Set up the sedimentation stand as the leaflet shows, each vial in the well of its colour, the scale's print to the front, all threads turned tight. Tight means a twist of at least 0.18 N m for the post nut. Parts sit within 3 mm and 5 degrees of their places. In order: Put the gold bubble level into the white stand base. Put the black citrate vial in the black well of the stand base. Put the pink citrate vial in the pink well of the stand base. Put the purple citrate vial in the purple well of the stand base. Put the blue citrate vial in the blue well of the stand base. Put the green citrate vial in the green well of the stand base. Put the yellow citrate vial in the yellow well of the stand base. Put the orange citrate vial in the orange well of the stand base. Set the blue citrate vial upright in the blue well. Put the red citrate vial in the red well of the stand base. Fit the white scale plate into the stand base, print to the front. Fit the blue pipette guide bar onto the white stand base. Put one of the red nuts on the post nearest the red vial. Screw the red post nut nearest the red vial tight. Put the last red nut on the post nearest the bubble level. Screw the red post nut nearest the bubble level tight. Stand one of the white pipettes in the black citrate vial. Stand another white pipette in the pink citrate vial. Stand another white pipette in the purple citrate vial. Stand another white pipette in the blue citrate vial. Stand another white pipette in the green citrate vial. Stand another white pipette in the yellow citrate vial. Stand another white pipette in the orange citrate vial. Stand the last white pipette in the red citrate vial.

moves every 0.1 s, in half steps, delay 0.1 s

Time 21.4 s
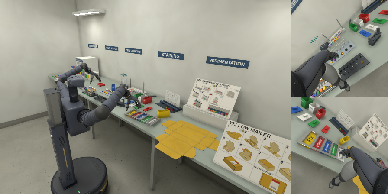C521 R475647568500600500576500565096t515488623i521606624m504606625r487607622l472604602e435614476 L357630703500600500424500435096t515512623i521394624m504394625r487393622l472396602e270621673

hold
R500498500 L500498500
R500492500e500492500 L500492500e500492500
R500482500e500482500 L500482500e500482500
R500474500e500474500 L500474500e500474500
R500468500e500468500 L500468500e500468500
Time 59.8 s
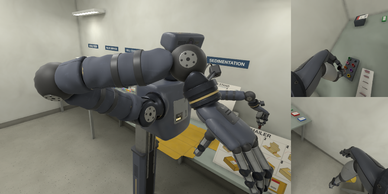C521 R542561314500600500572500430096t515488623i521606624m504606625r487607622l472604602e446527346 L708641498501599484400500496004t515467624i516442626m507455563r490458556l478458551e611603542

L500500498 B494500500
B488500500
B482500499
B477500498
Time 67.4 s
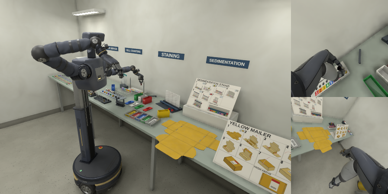C521 R450561505500600500596500472096t515488623i521606624m504606625r487607622l472604602e350528488 L486647768511599488424500435004t516467624i516442625m507455562r490457556l478458551e386610734

L470554575500482500500
L502566566500488500500
L529572556502494502500
L550572540502498500500
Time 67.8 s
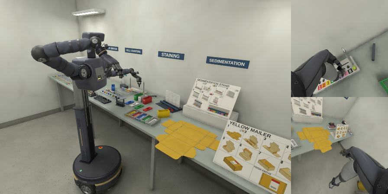C521 R450561505500600500596500472096t515488623i521606624m504606625r487607622l472604602e350528488 L485660782511599488430499428004t516467624i516442625m507455562r490457556l478458551e391613733

L552568526
L539558515
L521544506502500500500
L506524501
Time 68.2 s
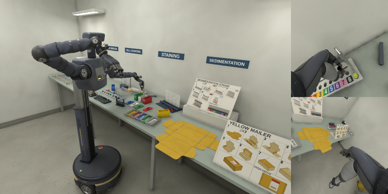C521 R450561505500600500596500472096t515488623i521606624m504606625r487607622l472604602e350528488 L493673786511599489431499428004t516467624i516442625m507455562r490457556l478458551e402615733

L502508500
Lt501489496
hold
hold
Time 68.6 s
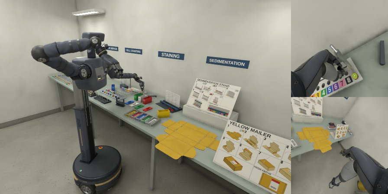C521 R450561505500600500596500472096t515488623i521606624m504606625r487607622l472604602e350528488 L493674786511599489431500428004t516467624i516442625m507455562r490457556l478458551e403615733

hold
hold
L496506494498500498500
L493514491496500496500e490504497
L495520492
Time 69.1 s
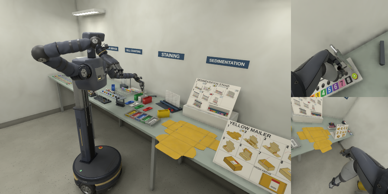C521 R450561505500600500596500472096t515488623i521606624m504606625r487607622l472604602e350528488 L493675786512599488431500428004t516467624i516442625m507455562r490457556l478458551e402616732

L498522496498500498500
L500524498
L500522500
L500512500
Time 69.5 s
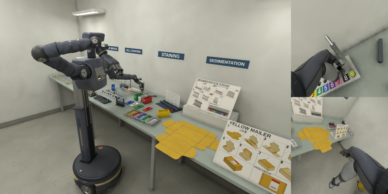C521 R450561505500600500596500472096t515488623i521606624m504606625r487607622l472604602e350528488 L492680785513598487431500428004t516467624i516442625m507455562r490457556l478458551e403618731

L500504500
hold
Lt500489497
Lt499492498i501508498
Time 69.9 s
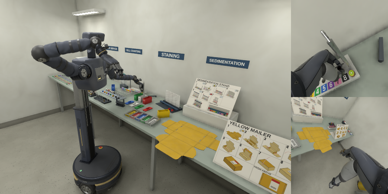C521 R450561505500600500596500472096t515488623i521606624m504606625r487607622l472604602e350528488 L492681785513598487431500428004t516467624i516442625m507455562r490457556l478458551e403618731

Lt500497499i500503499
Lt501501500i500499500
Lt501502500i500498500
Lt501503500i500497500
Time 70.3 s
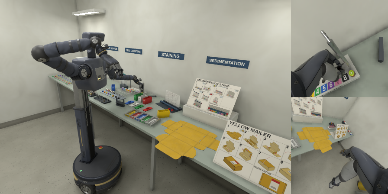C521 R450561505500600500596500472096t515488623i521606624m504606625r487607622l472604602e350528488 L492681785513598487431500428006t516469624i516441626m507455562r490457556l478458551e403618731

Lt500504500i499496500
Lt499505500i499493500m500501505r500502503l500502504
L500498500t499502500m500501504r500502506l500501503
Lm499501507r500500505l501502506
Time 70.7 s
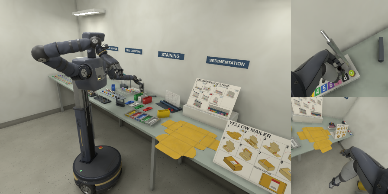C521 R450561505500600500596500472096t515488623i521606624m504606625r487607622l472604602e350528488 L492681785513598487431500428014t516474624i515435626m507456565r490458558l478459553e403618731

Lr500500502l500500503
Lm500499504r500500502l500500503
Lm500499503r500500502l500500502
L500496500m500500502r500500502
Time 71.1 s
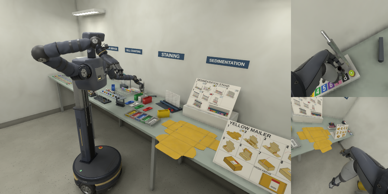C521 R450561505500600500596500472096t515488623i521606624m504606625r487607622l472604602e350528488 L492681785513598487431500428015t515473624i515432626m506456571r490459562l478460557e403618731

L500484500m500500502r500500502
L500472500m500500502l501500501
L496464498
L490462495r500501501
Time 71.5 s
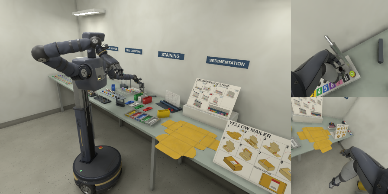C521 R450561505500600500596500472096t515488623i521606624m504606625r487607622l472604602e350528488 L492677785513598487431500428015t515473624i515432626m506456573r490459565l479460559e401616732

L476458482l500501501
L463452469r500501501
L460442451
L468434434500502500500
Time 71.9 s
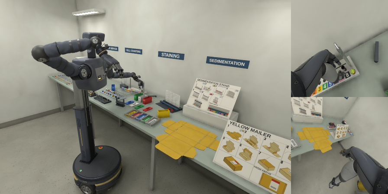C521 R450561506500600500596500472096t515488623i521606624m504606625r487607622l472604602e351528488 L487667780513598487431500428014t515473624i515432626m506456574r490460566l479461560e390615732

L485436421504508502500
L505440415506516505500e476482504
L521444412507524507500e495474514
L529446413509526507500
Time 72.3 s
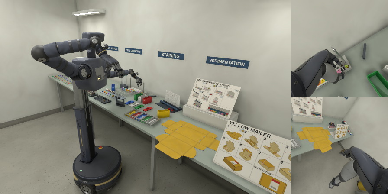C521 R450561505500600500596500472096t515488623i521606624m504606625r487607622l472604602e350528488 L484653763511599490425501433014t515473624i515432626m506456574r490460566l478461560e383612732

L529450419509522507500
L526452426507518507500
L517462442502512504500
L509474463500506502500
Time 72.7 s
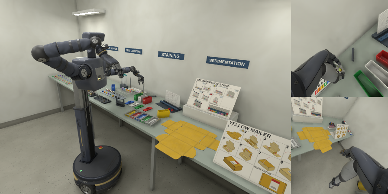C521 R450561505500600500596500472096t515488623i521606624m504606625r487607622l472604602e350528488 L490643747504600495416501446014t515473624i515432626m506456574r490460566l478461560e388608735

L505488484500502500500
hold
L500500500
hold
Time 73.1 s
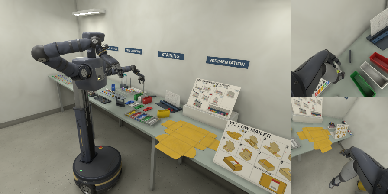C521 R450561505500600500596500472096t515488623i521606624m504606625r487607622l472604602e350528488 L491640743504600495415501447014t515473624i515432626m506456574r490460566l478461560e389608736

L500500500 B500500499
B500500493
B500500481
B500500467
R498500498 L502498498 B500500454
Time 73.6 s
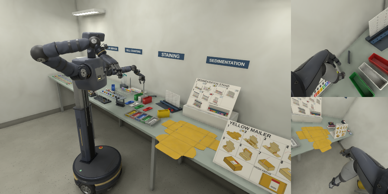C521 R446561503500600500595500469096t515488623i521606624m504606625r487607622l472604602e344528489 L495641739504600495413501450014t515473624i515432626m506456574r490460566l478461560e395608734

L502498496 B500500443
R498500496 B500500434
L500500498 B500500429
R498500500 L500500498 B500500425
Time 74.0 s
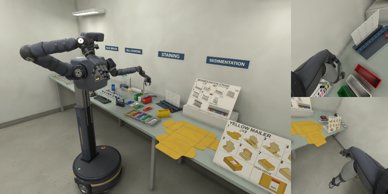C521 R425561491500600500588500452096t515488623i521606624m504606625r487607622l472604602e321528497 L516640715503600494406501466014t515473624i515432626m506456574r490460566l478461560e417608728

R498500500 B500500424
B500500425
B500500430
B500500436
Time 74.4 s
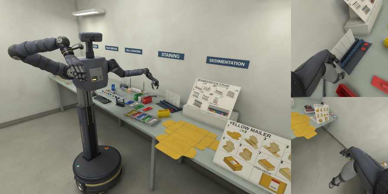C521 R396561482500600500575500434096t515488623i521606624m504606625r487607622l472604602e296528511 L535640680502600494401501488014t515473624i515432626m506456574r490460566l478461560e441608715

B500500445
L500500502 B500500456
R502500502 B500500468
L500500504 B500500481
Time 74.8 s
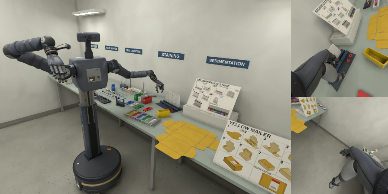C521 R375561480500600500564500423096t515488623i521606624m504606625r487607622l472604602e282528522 L543640654501600494400501503014t515473624i515432626m506456574r490460566l478461560e455608704

hold
R504498502 L500502504 B504500501
B509500502
B515500502
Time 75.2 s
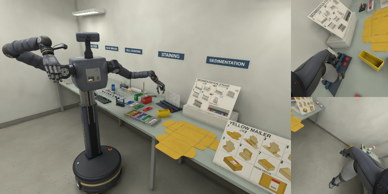C521 R373560480500600500562500422096t515488623i521606624m504606625r487607622l472604602e283528522 L544640651501600493400501505014t515473624i515432626m506456574r490460566l478461560e456608702

R503504494 B519500502
B525500502
B530500502
B535500503
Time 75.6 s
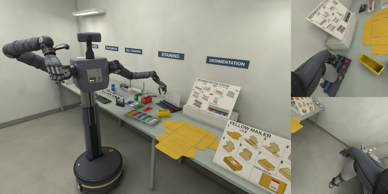C521 R380561472500600500563500422096t515488623i521606624m504606625r487607622l472604602e290528513 L550640644501600493400501505014t515473624i515432626m506456574r490460566l478461560e462608694

B539500503
L502500498 B543500503
B548500504
B552500504
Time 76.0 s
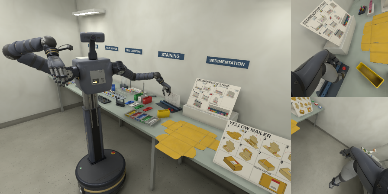C521 R392561459500600500563500423096t515488623i521606624m504606625r487607622l472604602e302528498 L560640632501600493400501504014t515473624i515432626m506456574r490460566l478461560e473608681

B556500504
B559500504
B562500505
B565501505
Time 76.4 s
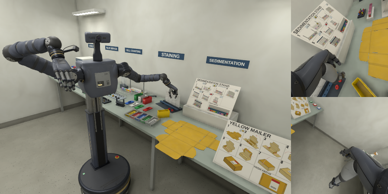C521 R409561440500600500564500423096t515488623i521606624m504606625r487607622l472604602e319528478 L575640615501600493400501503014t515473624i515432626m506456574r490460566l478461560e488608663

B568501506
B570501504
B571500503
B573500504
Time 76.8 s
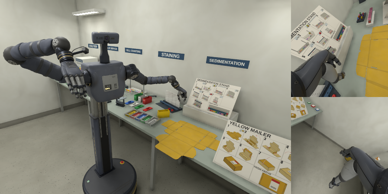C521 R431561418500600500566500425096t515488623i521606624m504606625r487607622l472604602e340528454 L594640595501600493400501501014t515473624i515432626m506456574r490460566l478461560e506608641

B575500505
B575501506
B575501506
B575501505
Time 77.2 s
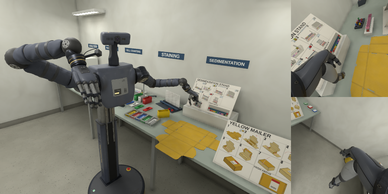C521 R454561393500600500567500426096t515488623i521606624m504606625r487607622l472604602e364528428 L614640574501600494400501499014t515473624i515432626m506456574r490460566l478461560e526608619

B575500503
B574500504
B573500505
B572501506
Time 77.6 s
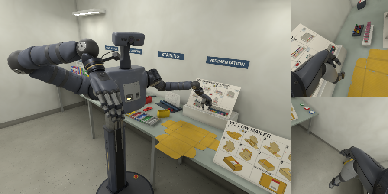C521 R477561370500600500568500426096t515488623i521606624m504606625r487607622l472604602e386528403 L636640552501600494400501498014t515473624i515432626m506456574r490460566l478461560e546608596

B570501506
B568500504
B565500503
B562500504
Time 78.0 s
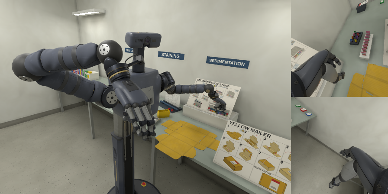C521 R500561348500600500569500427096t515488623i521606624m504606625r487607622l472604602e408528381 L656641533501600494400501497014t515473624i515432626m506456574r490460566l478461560e565608575

B558500505
B555500504
B552500504
B548500504
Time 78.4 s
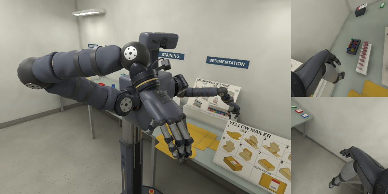C521 R519561330500600500570500428096t515488623i521606624m504606625r487607622l472604602e426528362 L672640517501600494400501496014t515473624i515432626m506456574r490460566l478461560e581608559

B543500503
B538500503
B534500503
B529500503
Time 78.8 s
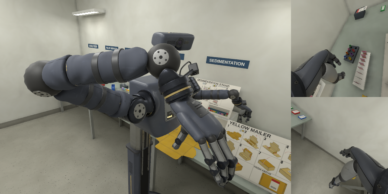C521 R533561317500600500570500429096t515488623i521606624m504606625r487607622l472604602e439528349 L684641505501600494400501495014t515473624i515432626m506456574r490460566l478461560e592608547

B524500502
B519500501
B514500501
B509500501
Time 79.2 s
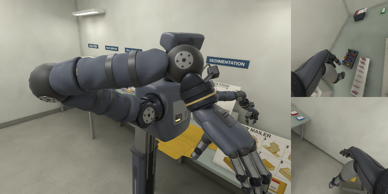C521 R541561311500600500571500429096t515488623i521606624m504606625r487607622l472604602e445528343 L691641500501600494400501494014t515473624i515432626m506456574r490460566l478461560e598608542

hold
hold
hold
L512506497
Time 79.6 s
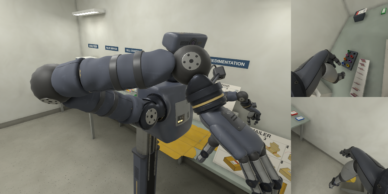C521 R542561310500600500571500429096t515488623i521606624m504606625r487607622l472604602e446528342 L692640499501600494400501494014t515473624i515432626m506456574r490460566l478461560e598608541

L527516492
L551530486
L569544484502502500500
L581550481504510500500
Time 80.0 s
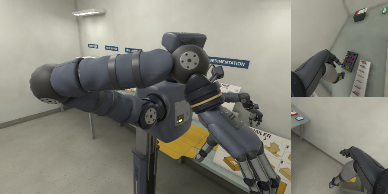C521 R541561310500600500571500429096t515488623i521606624m504606625r487607622l472604602e446528342 L699645497501600494400501494014t515473624i515432626m506456574r490460566l478461560e607607539

L585556483508518501500
L587558487508518501500e584458469
L586558493506512499500
L577558504504506498500
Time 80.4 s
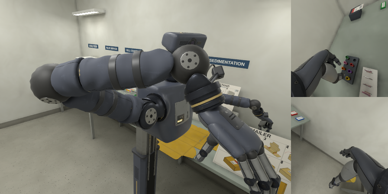C521 R542561310500600500571500429096t515488623i521606624m504606625r487607622l472604602e446528342 L717657494499600499400499505014t515473624i515432626m506456574r490460566l478461560e624599532

L567560512
L553554512e536524453
L539544507
L520528502
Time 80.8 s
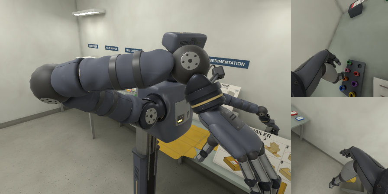C521 R542561310500600500571500429096t515488623i521606624m504606625r487607622l472604602e446528342 L731669496500600500400500507014t515473624i515432626m506456574r490460566l478461560e633602522

L506514499
hold
hold
hold
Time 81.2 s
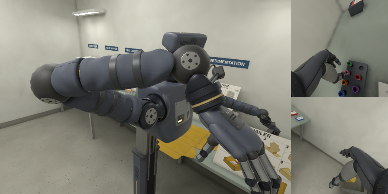C521 R542561310500600500571500429096t515488623i521606624m504606625r487607622l472604602e446528342 L732672497500600500400500507014t515473624i515432626m506456574r490460566l478461560e634604520

hold
hold
L496512498
L492524497
L492534497
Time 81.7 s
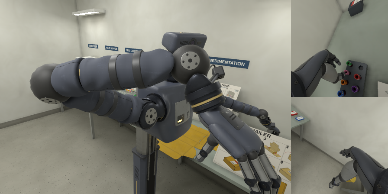C521 R542561310500600500571500429096t515488623i521606624m504606625r487607622l472604602e446528342 L731675496500600500400500507014t515473624i515432626m506456574r490460566l478461560e633605520

L494536499
L496536498
L498528500
L500516500
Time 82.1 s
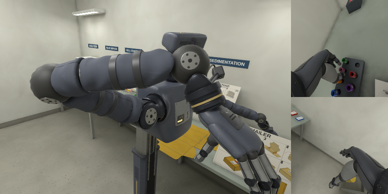C521 R542561310500600500571500429096t515488623i521606624m504606625r487607622l472604602e446528342 L731682496500600500400500507014t515473624i515432626m506456574r490460566l478461560e633610518

hold
hold
hold
Lt500496500i501506500
L500498500
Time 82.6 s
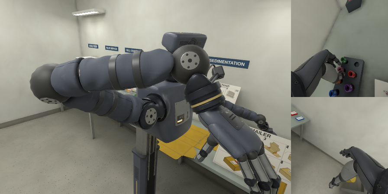C521 R542561310500600500571500429096t515488623i521606624m504606625r487607622l472604602e446528342 L731682496500600500400500507014t515473624i515433626m506456574r490460566l478461560e633610517

Li501506500
Lt500497500i500506500
Lt500497500i500506500
Lt500501500i501506500
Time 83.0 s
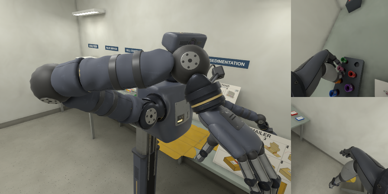C521 R542561310500600500571500429096t515488623i521606624m504606625r487607622l472604602e446528342 L731682496500600500400500507006t515469624i516441626m506456574r490460566l478461560e633610517

Lt500498499i501504498
Lt500492498i501507497m500501498r500500498l500500498
Lt501486496i501509496m500500497r500500497l501500497
Lm500500497r500500497
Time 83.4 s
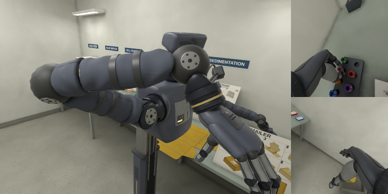C521 R542561310500600500571500429096t515488623i521606624m504606625r487607622l472604602e446528342 L731682496500600500400500507005t515470624i516443625m506456573r490460565l478461559e633610517

Li502510497m500500497r500500497l501499497
Lt502489497m500500497r500500497
Lm500500497r500500497l500500498
Li501511496m500500497r500500497l500500498
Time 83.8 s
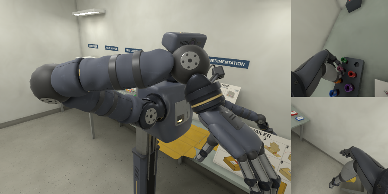C521 R542561310500600500571500429096t515488623i521606624m504606625r487607622l472604602e446528342 L731682496500600500400500507004t515468624i517443626m506456569r490460561l479460555e633610517

L500490500
L500474500m500500497r500499498l500499498
L500460500
L498454500m500500497r500499498l500499498
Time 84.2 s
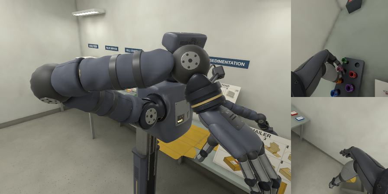C521 R542561310500600500571500429096t515488623i521606624m504606625r487607622l472604602e446528342 L731679496500600500400500507004t515468624i516443625m507456565r490460558l479460553e633607519

L488448499
L475440494
L463430487m500499499r499499499l500499499e482450546
L452420484e468468545
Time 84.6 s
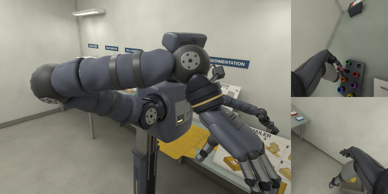C521 R542561310500600500571500429096t515488623i521606624m504606625r487607622l472604602e446528342 L727667495500600500400500507004t515468624i516443625m507456563r491459557l478459551e630598528

L449414488e459488540
L451410494
L458416500
L468436505
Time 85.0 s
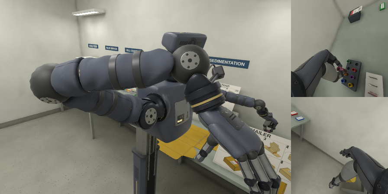C521 R541561310500600500571500429096t515488623i521606624m504606625r487607622l472604602e446528342 L717648492501600500400501507004t515468624i516443625m507455563r490458556l478458551e621597535

L480460506
L492484503
hold
hold
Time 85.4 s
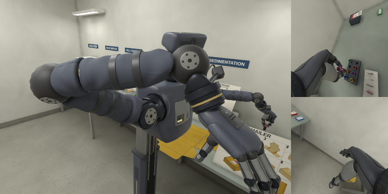C521 R541561310500600500571500429096t515488623i521606624m504606625r487607622l472604602e446528342 L713641493500600500400500507004t515468624i516443625m507455563r490458556l478458551e619598536

hold
hold
B497500500
B491500500
